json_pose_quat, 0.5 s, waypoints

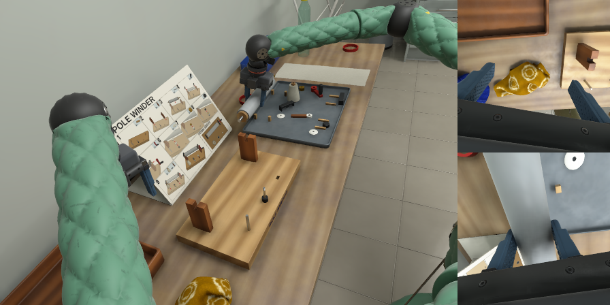R 891 -67 112, 15 5 -99, -95 -29 -15, 49. L 662 583 278, 0 0 -100, 0 -100 0, 110. Base. Camera 182 702 732, 59 -50 -63, -72 -68 -13
{"right": {"position": [0.891, -0.067, 0.112], "rotation": [0.063, -0.801, 0.593, -0.044], "gripper": 0.049}, "left": {"position": [0.662, 0.583, 0.278], "rotation": [0.001, 1.000, 0.000, -0.001], "gripper": 0.110}, "base": [0.000, 0.000, 0.000]}

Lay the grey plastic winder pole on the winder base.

{"right": {"position": [0.835, 0.106, 0.164], "rotation": [0.035, -0.800, 0.599, -0.025], "gripper": 0.040}, "left": {"position": [0.661, 0.583, 0.279], "rotation": [0.000, 1.000, 0.000, -0.001]}}
